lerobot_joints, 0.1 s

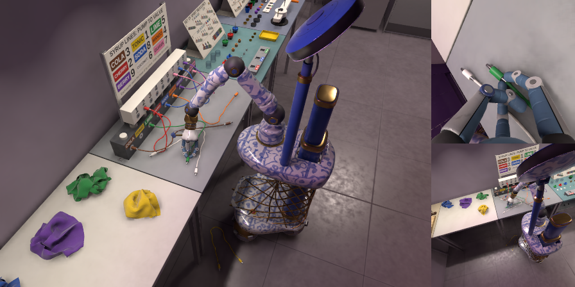R joints -10 33 12 113 46 39 59, 430 281 866, -12 54 -83, 18 -81 -56, 18, tips 0 28 103, 10 4 146, -10 4 146. Torso joints 497. Base. Camera -143 1226 2169, 27 -62 -74, -92 -39 -1
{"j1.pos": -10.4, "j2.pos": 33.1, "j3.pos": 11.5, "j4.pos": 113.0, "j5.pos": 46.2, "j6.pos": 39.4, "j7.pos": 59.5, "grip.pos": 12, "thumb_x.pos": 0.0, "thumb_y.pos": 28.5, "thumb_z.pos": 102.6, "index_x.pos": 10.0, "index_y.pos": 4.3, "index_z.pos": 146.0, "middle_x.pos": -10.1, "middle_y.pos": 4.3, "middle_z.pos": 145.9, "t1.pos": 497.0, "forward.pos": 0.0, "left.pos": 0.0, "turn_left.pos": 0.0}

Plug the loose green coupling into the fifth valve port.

{"j1.pos": -10.6, "j2.pos": 31.6, "j3.pos": 11.1, "j4.pos": 112.9, "j5.pos": 45.5, "j6.pos": 40.7, "j7.pos": 60.7, "grip.pos": 2, "thumb_x.pos": 0.0, "thumb_y.pos": 28.4, "thumb_z.pos": 102.7, "index_x.pos": 1.3, "index_y.pos": 4.4, "index_z.pos": 142.7, "middle_x.pos": -1.2, "middle_y.pos": 4.3, "middle_z.pos": 142.6, "t1.pos": 497.0, "forward.pos": 0.0, "left.pos": 0.0, "turn_left.pos": 0.0}
